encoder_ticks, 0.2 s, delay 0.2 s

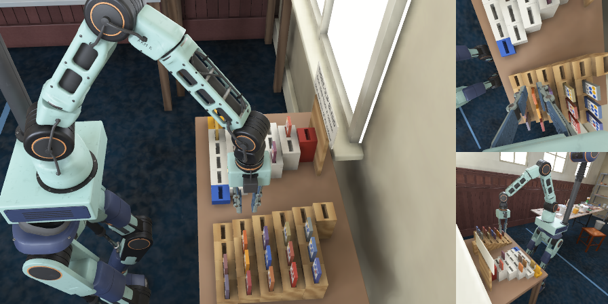R joints -7 29 -24 110 17 44 -116, 477 -92 154, 0 1 -100, 100 0 0, 26. Torso joints 389. Base. Camera 383 -730 1153, 4 63 -78, 100 -7 0
1967,2377,1780,3305,2241,2547,728,26,389,0,0,2048

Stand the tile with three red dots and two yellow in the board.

2042,2424,1778,3296,2273,2515,629,26,389,0,0,2048
